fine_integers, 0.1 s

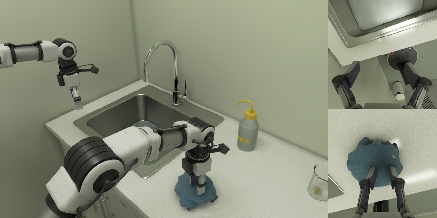R 670 -326 963, 1 1 -100, -32 -95 -1, 32. L 577 201 1108, 0 0 -100, -35 -94 0, 96. Camera 210 -680 1632, 58 61 -54, 70 -71 -5
67029,-32645,96320,-30908,5102,-67,3187,57733,20105,110790,30898,-5525,-11,9600

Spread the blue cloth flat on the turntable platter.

66979,-32971,96030,-30964,5100,-6,3143,57771,20093,110778,30900,-5523,-21,9600
